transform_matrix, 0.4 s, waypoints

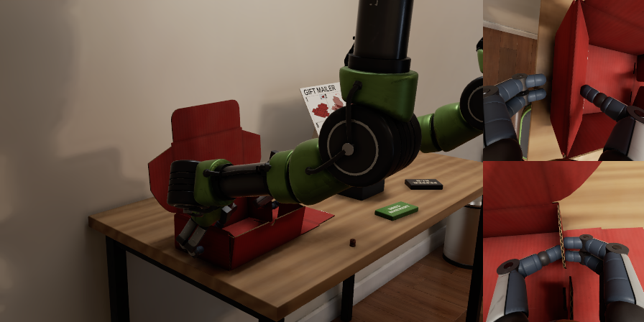R 553 -108 42, 72 3 -70, 5 -100 0, 0, tips 0 -7 127, 12 7 129, -12 7 131. L 498 123 44, 44 -26 -86, 3 -95 30, 46, tips 0 31 129, 12 -31 131, -12 -32 131. Base. Camera -264 811 501, 67 -69 -27, -72 -70 1
right matrix: 0.696 0.049 0.716 0.553 0.037 -0.999 0.033 -0.108 0.717 0.004 -0.697 0.042; gripper: 0.000; thumb: 0.000 -0.007 0.127; index: 0.012 0.007 0.129; middle: -0.012 0.007 0.131
left matrix: 0.899 0.028 0.438 0.498 0.155 -0.953 -0.258 0.123 0.410 0.300 -0.861 0.044; gripper: 0.046; thumb: 0.000 0.031 0.129; index: 0.012 -0.031 0.131; middle: -0.012 -0.032 0.131
base: 0.000 0.000 0.000

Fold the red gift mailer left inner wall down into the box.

right matrix: 0.706 0.051 0.707 0.553 0.034 -0.999 0.037 -0.108 0.708 -0.002 -0.707 0.036; thumb: 0.000 0.006 0.120; index: 0.012 -0.008 0.122; middle: -0.012 -0.010 0.116
left matrix: 0.839 0.013 0.544 0.500 0.078 -0.992 -0.097 0.120 0.539 0.124 -0.833 0.037; gripper: 0.044; thumb: 0.000 0.030 0.129
